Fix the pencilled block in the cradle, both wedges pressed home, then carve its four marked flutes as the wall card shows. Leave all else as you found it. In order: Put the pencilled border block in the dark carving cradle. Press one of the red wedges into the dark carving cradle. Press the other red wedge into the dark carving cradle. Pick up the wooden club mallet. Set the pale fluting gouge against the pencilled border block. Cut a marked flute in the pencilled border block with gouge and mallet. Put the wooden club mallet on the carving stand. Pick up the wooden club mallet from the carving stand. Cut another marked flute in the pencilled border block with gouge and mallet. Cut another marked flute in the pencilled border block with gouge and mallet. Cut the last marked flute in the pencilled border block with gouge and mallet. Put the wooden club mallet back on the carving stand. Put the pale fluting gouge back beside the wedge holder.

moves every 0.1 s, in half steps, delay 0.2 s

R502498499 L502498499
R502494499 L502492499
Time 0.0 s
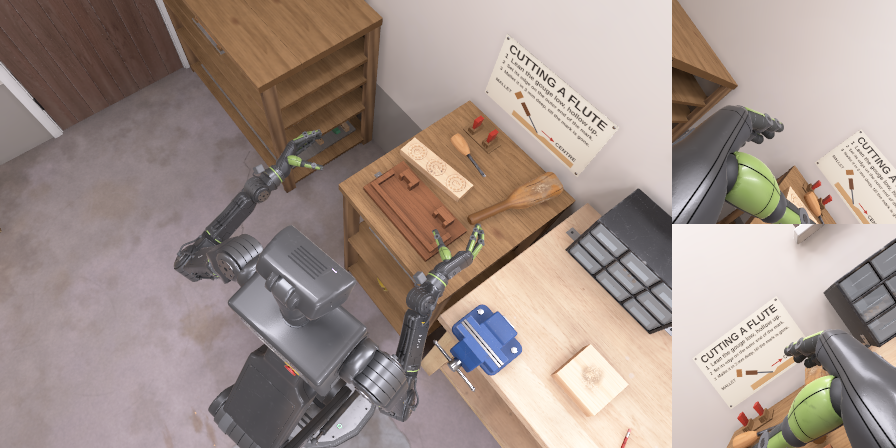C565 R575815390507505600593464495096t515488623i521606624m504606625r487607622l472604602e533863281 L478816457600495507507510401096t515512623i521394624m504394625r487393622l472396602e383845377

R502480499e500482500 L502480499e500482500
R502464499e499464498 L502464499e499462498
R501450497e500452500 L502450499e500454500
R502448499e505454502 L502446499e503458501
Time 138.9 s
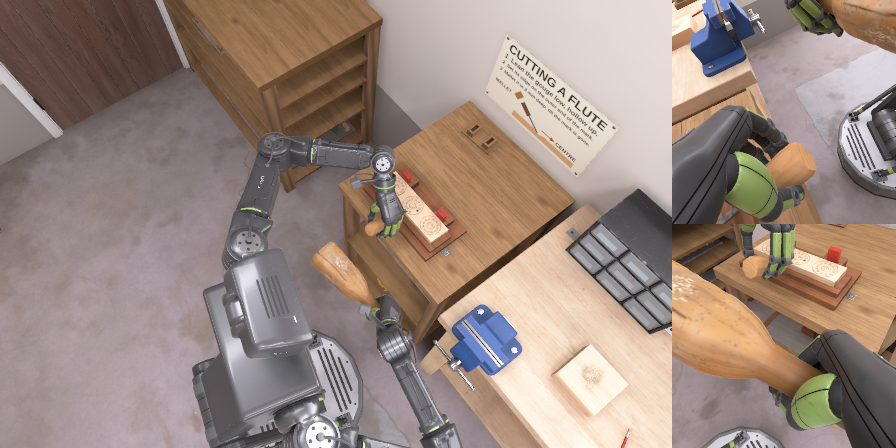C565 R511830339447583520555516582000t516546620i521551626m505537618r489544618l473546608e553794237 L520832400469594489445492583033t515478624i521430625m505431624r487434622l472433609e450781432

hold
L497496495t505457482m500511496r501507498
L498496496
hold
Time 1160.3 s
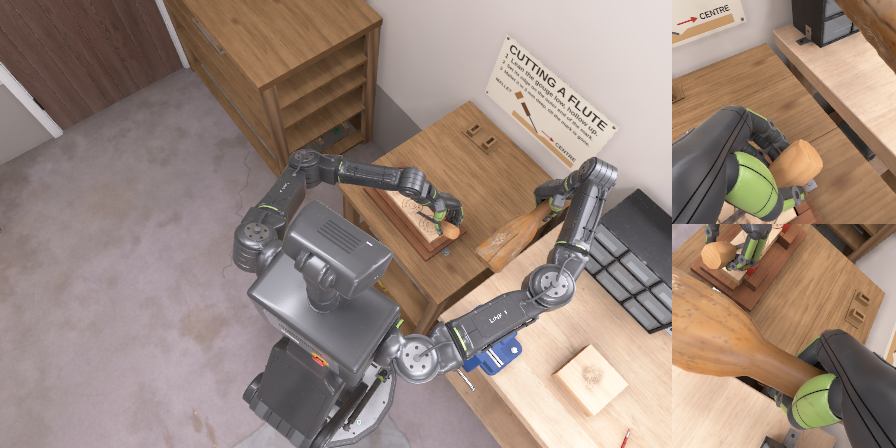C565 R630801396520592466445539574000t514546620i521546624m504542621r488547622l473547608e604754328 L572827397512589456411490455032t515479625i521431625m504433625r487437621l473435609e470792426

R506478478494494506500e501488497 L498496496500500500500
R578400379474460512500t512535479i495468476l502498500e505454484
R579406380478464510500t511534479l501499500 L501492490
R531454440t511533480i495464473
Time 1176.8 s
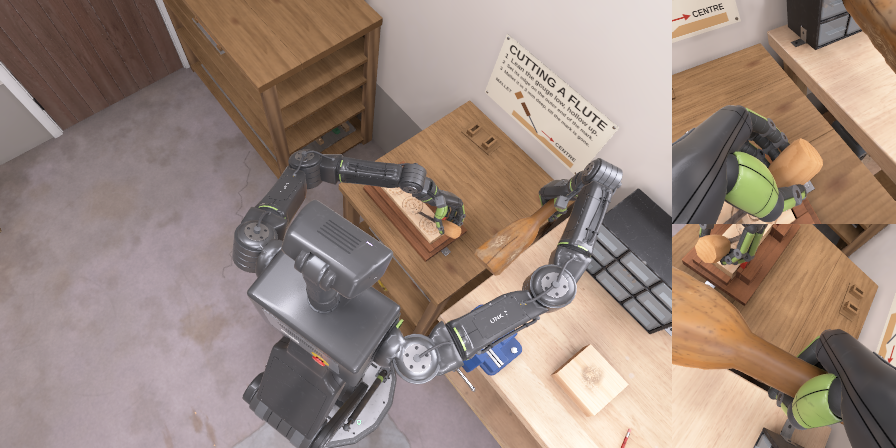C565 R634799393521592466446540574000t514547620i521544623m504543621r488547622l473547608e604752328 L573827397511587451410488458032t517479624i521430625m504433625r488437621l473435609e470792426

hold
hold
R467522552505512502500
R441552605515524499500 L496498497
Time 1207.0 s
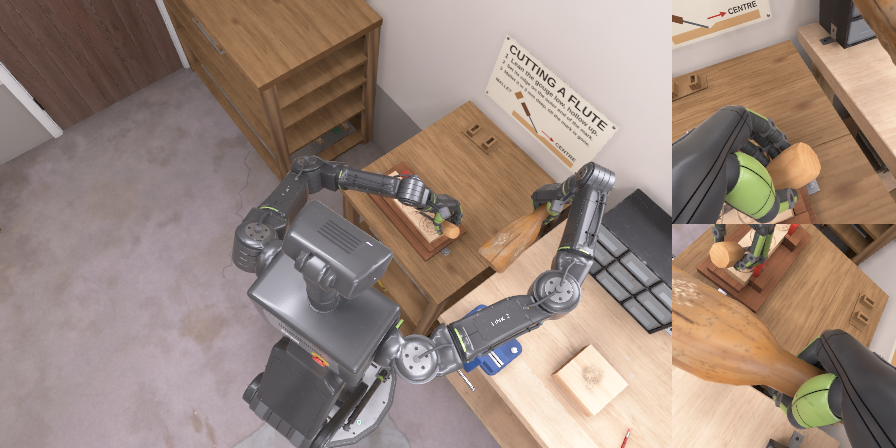C565 R630801391520592466441540571000t515545621i522548625m505543622r488547622l473547608e606752324 L572826396518591462420491441032t507478624i522432625m505431625r488432622l473433609e471795424

Lt505464487i499518494m500513495
hold
hold
L493492495
L492488493t506464487
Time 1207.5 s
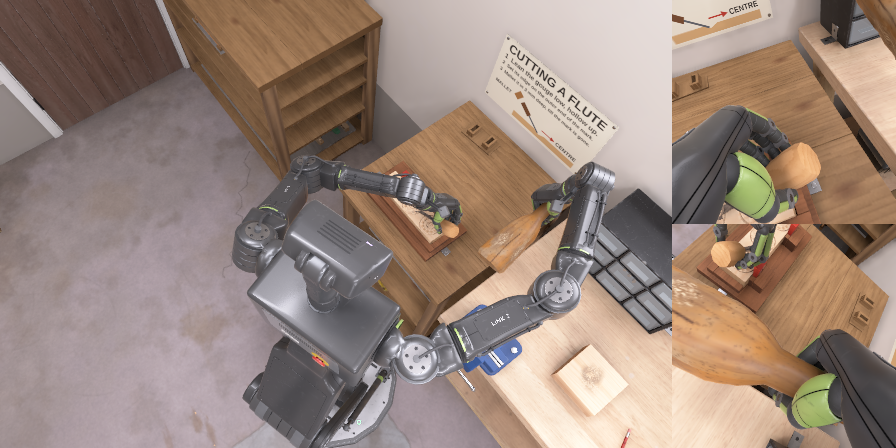C565 R630801391520592466441540571000t515545621i522548625m505543622r488547622l473547608e606752324 L572826397518591462420491441032t507478624i522432625m504431625r488432622l473433609e471795424

L493494495
L494502497e499496503
L494504497
hold
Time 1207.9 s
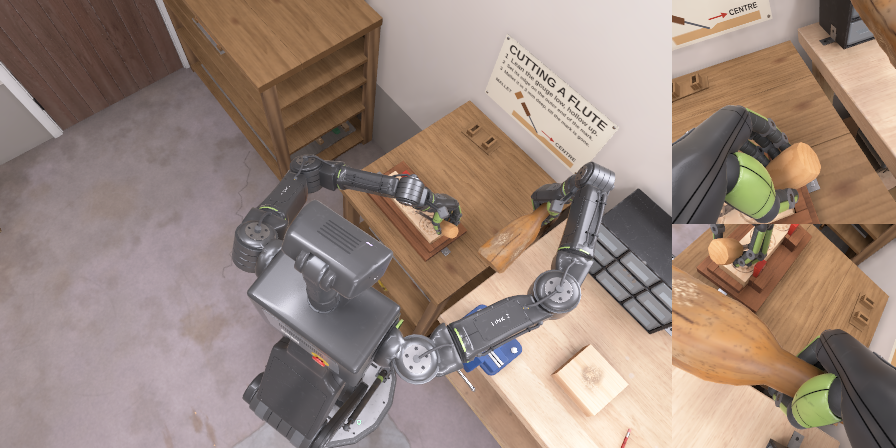C565 R629801391520592466441540571000t515545621i522548625m505543622r488547622l473547608e606752324 L571825396518591462420491441032t507478624i521432625m504431625r488432622l473433609e471795424

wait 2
L498492501
L498490501
L498494501t507464487
L497502499
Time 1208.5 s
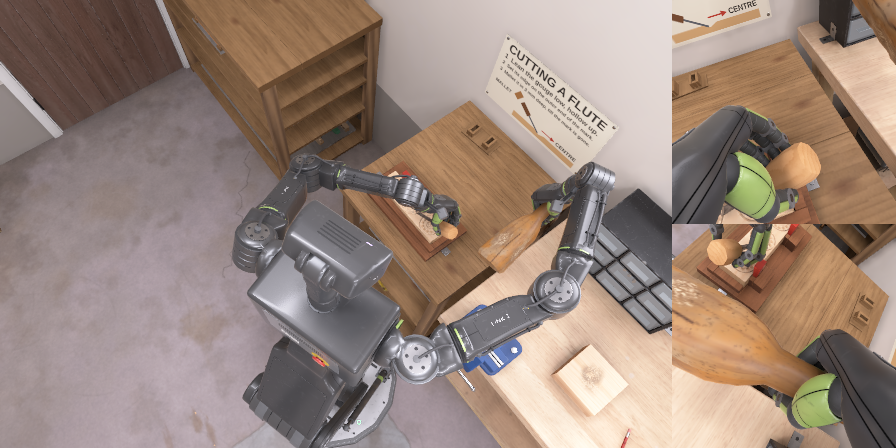C565 R630801391520592466441540571000t515545621i522548625m505543622r488547622l473547608e606752324 L571826396518591462420491441032t508478624i521432625m504431625r488432622l473433609e470795425

hold
L496500500
hold
hold
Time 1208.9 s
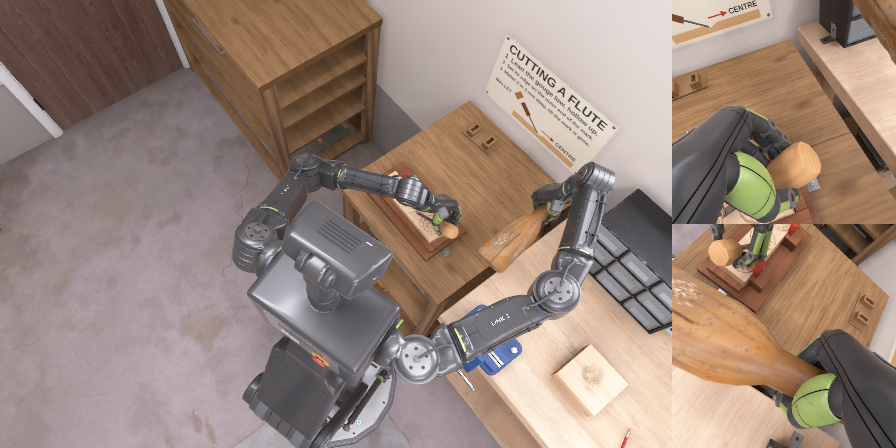C565 R630801391520592466441540571000t515545621i522548625m505543622r488547622l473547608e606752324 L571826396518591462420491441032t509478624i521432625m504431625r488432622l473433609e471795425

L498492501
L499488503
L499494503
L498502501
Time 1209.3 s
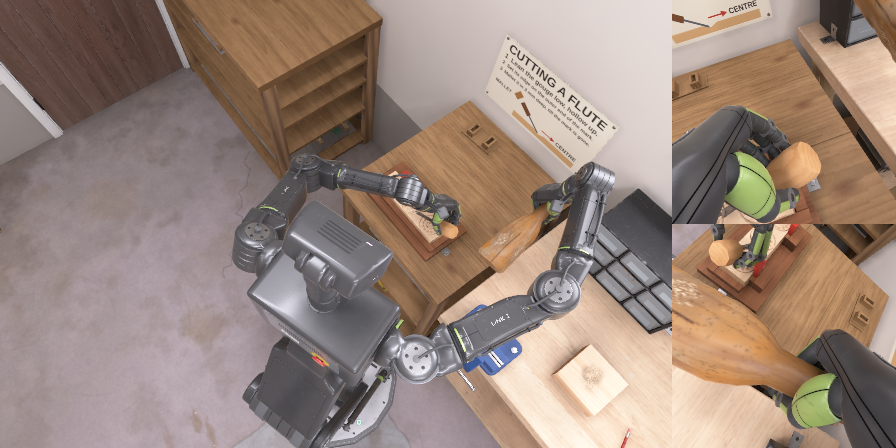C565 R629801391520592466441540571000t515545621i522548625m505543622r488547622l473547608e606752324 L571826397518591462420491441032t509478624i521432625m504431625r488433622l473433609e470795425

L497504499
hold
hold
hold
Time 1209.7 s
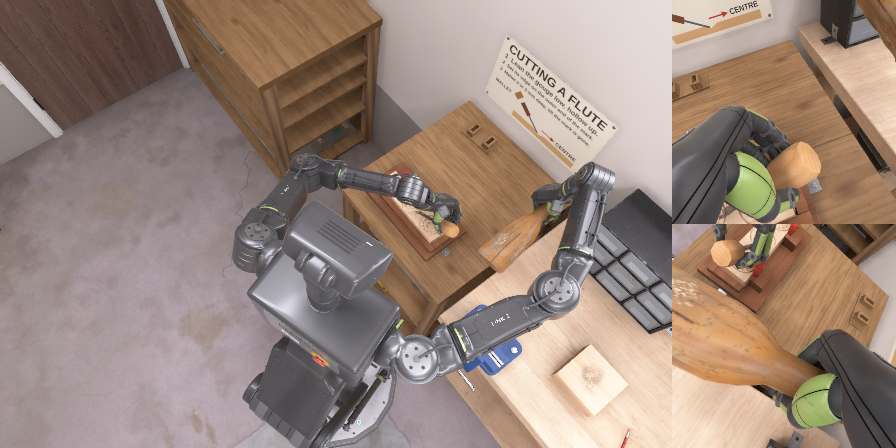C565 R630801391520592466441540571000t515545621i522548625m505543622r488547622l473547608e606752324 L572826397518591462420491441032t509478624i521432625m504431625r488433622l473433609e471795425

R460522544506518499500
R424554591513538495500 L496498497
R407572614518544495500e486530537
R425560593517534498500e484522534
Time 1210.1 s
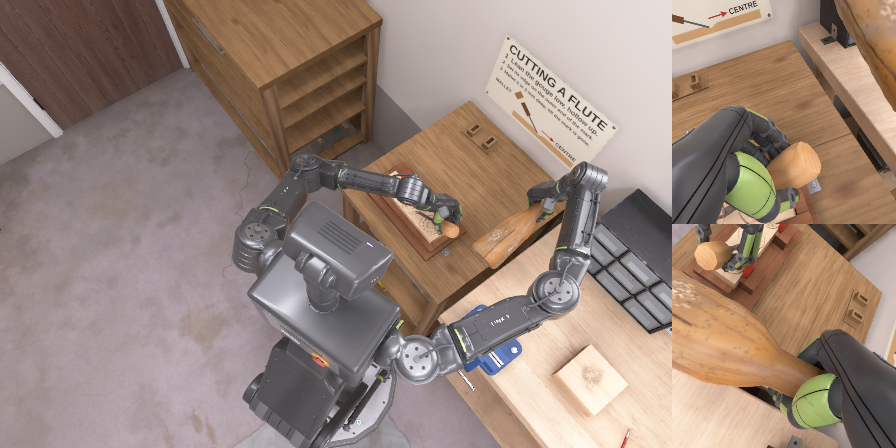C565 R625805397519593468448538577000t515545621i522548625m505543622r488547622l473547608e606752324 L572826397518591462420491441032t509478624i521432625m504431625r488433622l473433609e471795425

R508476477496492505500i495463473e502492495
R583394371474460512500t508543471i496475485e512462464 Lt515463488i499514495r500507498
R586398372478466510500t508541471i496473484e512462467 Lt515461487m500511497r500505499
R534452436489484508500t507540472i496470481 Lt510461486i499516495m500510497
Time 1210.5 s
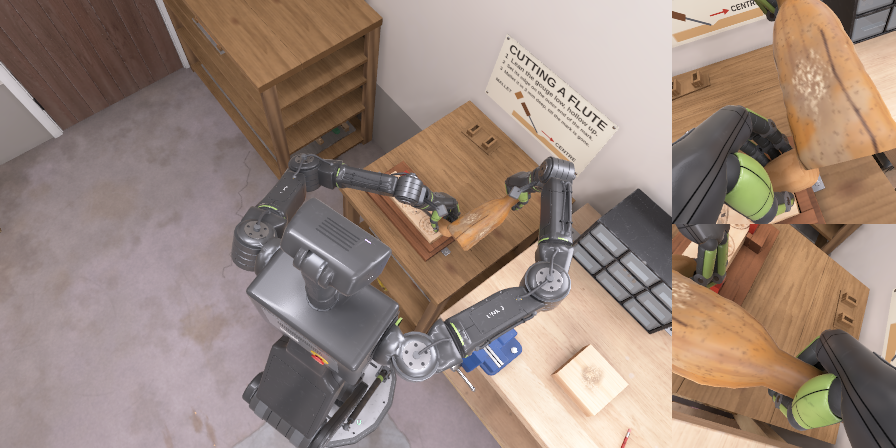C565 R620808404519593468453537580000t515545621i522548625m505542622r488547622l473547609e604756329 L571827398518591462420491441032t504479623i522434624m504432625r488432622l473433609e470795425

R501488488t507539473i495469481 L497498499t506462486i499518494
R491494505 Lt504463487i499520494m500512496
hold
Lt504464487
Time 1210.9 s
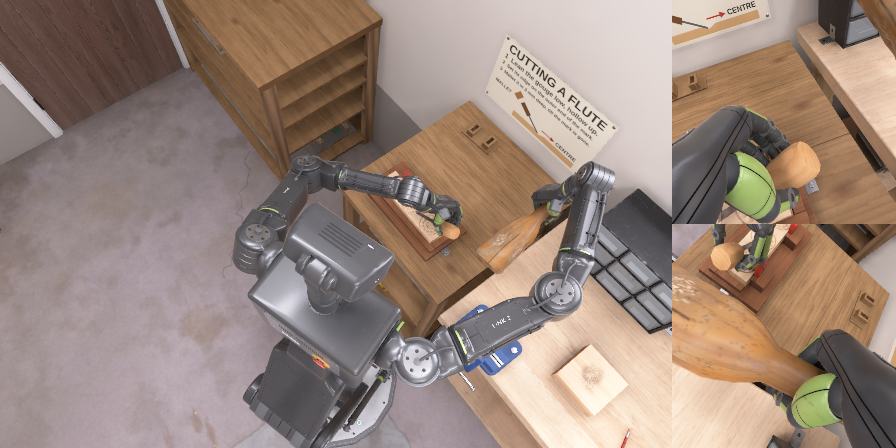C565 R629799390521591464443541571000t515546621i522549625m505543622r488547622l473547608e605750324 L572826396518591462420491441032t508478624i521431625m504431625r488432622l473433609e471795425

hold
Lt504464487i500519494m501512496
L498496496
L498496496
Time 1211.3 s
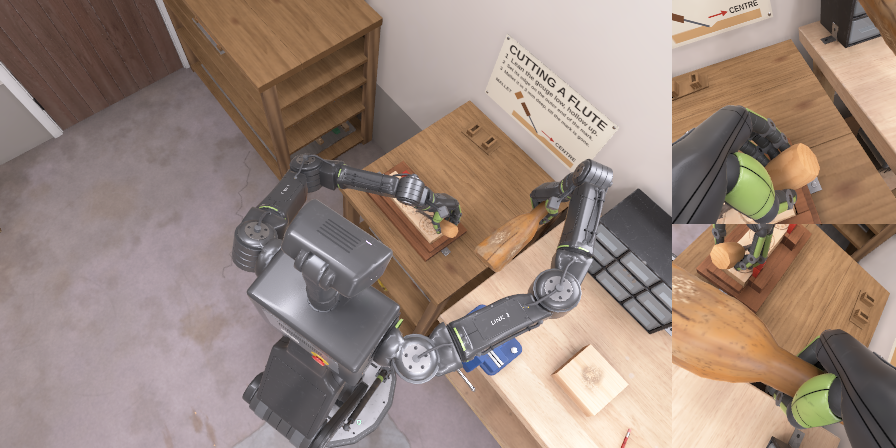C565 R629799391521591464443542571000t515546621i522549625m505543622r488547622l473547608e605750324 L572826397518591462420491441032t505478623i521432625m504431626r488431622l473433609e471795425

Lt505465488i498518494r501506498
hold
hold
Rt507538474i495469481
